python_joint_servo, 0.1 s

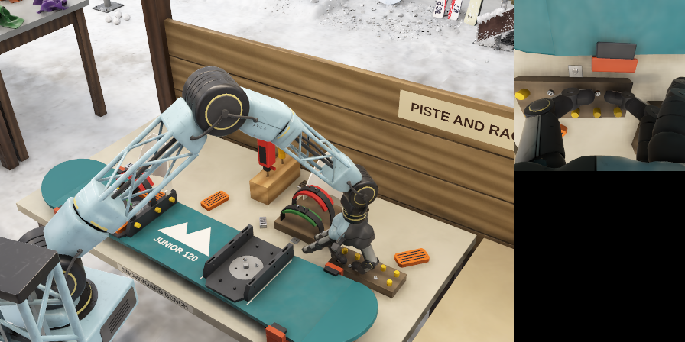R joints 45 50 -3 90 7 43 -125, 566 -530 28, 1 5 -100, 29 96 5, 15, tips 0 -20 158, 30 122 159, 0 18 160, -30 123 158. Torso joints 545. Base. Camera -652 -810 1239, 75 33 -58, 36 -93 -6
arm.servo_j([0.789, 0.866, -0.051, 1.564, 0.118, 0.751, -2.185])
arm.gripper.move(0.015)
arm.move_thumb(0.000, -0.020, 0.158)
arm.move_index(0.030, 0.122, 0.159)
arm.move_middle(0.000, 0.018, 0.160)
arm.move_ring(-0.030, 0.123, 0.158)
torso.move(0.545)
base.move(0.000, 0.000, 0.000)

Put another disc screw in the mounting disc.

arm.servo_j([0.788, 0.869, -0.050, 1.565, 0.118, 0.745, -2.185])
arm.move_index(0.030, 0.126, 0.156)
arm.move_ring(-0.030, 0.125, 0.157)
